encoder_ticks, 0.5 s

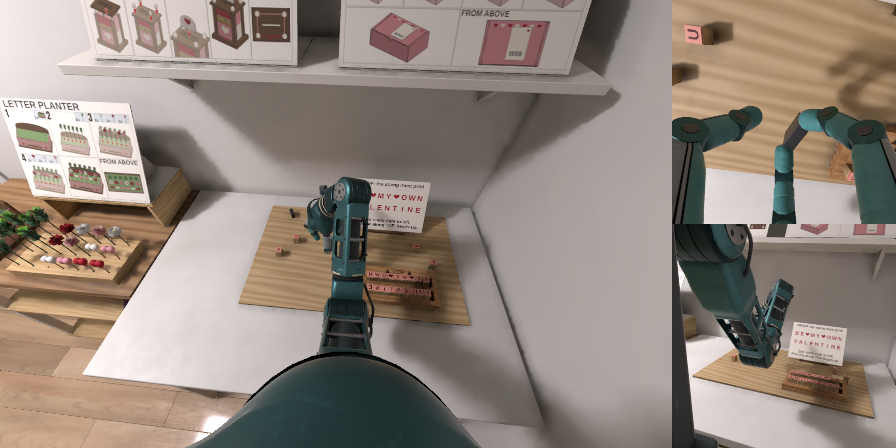R joints -1 33 100 39 -107 131, 549 75 119, 6 0 -100, -35 -94 -2, 37, tips 0 -31 153, 21 12 152, -21 12 153. Torso joints 613. Base. Camera 107 7 724, 64 6 -76, 9 -100 0
2036,2419,3182,2488,827,3534,37,0,-31,153,21,12,152,-21,12,153,613,0,0,2048

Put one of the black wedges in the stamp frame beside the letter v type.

2109,2392,3166,2375,780,2907,22,0,-32,153,15,9,150,-16,9,151,613,0,0,2048
